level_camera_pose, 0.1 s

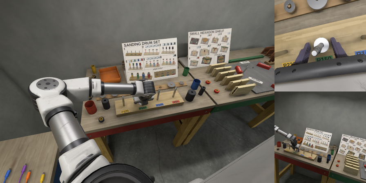R 23 583 485, -11 90 43, 97 0 24, 56. Base. Head -24 46. Camera 628, 0 71 70, 100 0 0
R506646371489590543597500524056 B500500500 E500500

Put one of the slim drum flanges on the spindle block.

R506641371489590543597500523056
